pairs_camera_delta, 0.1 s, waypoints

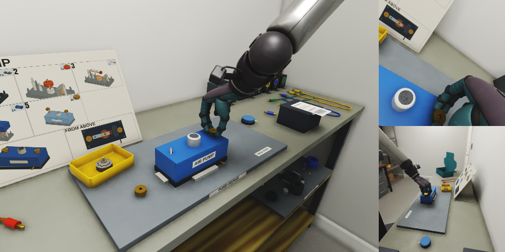R 61 9 599, -6 90 44, -58 -39 72, 19, tips 15 28 124, 24 61 125, 6 64 126, -10 41 61, -21 40 55. Camera 369, 5 -89 -45

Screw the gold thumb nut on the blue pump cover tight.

position x=+0 y=+0 z=+0 rotation rx=-2.8 ry=+55.1 rz=+26.8 grip=-16 thumb thumb_x=+1 thumb_y=+3 thumb_z=-1 index index_x=+0 index_y=-2 index_z=+0 middle middle_x=+0 middle_y=-2 middle_z=+0 ring ring_x=+0 ring_y=+0 ring_z=+0 little little_x=+0 little_y=+0 little_z=+0
